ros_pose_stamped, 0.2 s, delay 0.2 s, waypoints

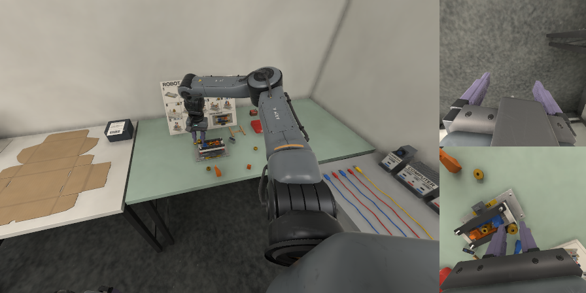R 339 -699 889, 0 0 -100, 100 3 0, 30. L 488 -49 775, 0 0 -100, 0 -100 0, 94. Base. Head -84 44. Camera 169 -82 1447, 8 -72 -69, -99 -10 0
right_pose: {position: {x: 0.3386, y: -0.6988, z: 0.8888}, orientation: {x: -0.695, y: -0.719, z: 0.000, w: 0.001}}
right_gripper: {position: 0.0297}
left_pose: {position: {x: 0.4875, y: -0.0491, z: 0.7747}, orientation: {x: -1.000, y: 0.000, z: 0.000, w: 0.000}}
left_gripper: {position: 0.0940}
base: {forward: 0.0000, left: 0.0000, turn_left: 0.000}
head: {pan: -1.466, tilt: 0.766}

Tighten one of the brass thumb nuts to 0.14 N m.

right_pose: {position: {x: 0.3387, y: -0.6987, z: 0.8910}, orientation: {x: -0.441, y: -0.898, z: 0.000, w: 0.001}}
right_gripper: {position: 0.0283}
left_pose: {position: {x: 0.4876, y: -0.0491, z: 0.7751}, orientation: {x: -1.000, y: 0.000, z: 0.000, w: 0.000}}
base: {forward: 0.0000, left: 0.0003, turn_left: 0.001}
head: {pan: -1.459, tilt: 0.768}
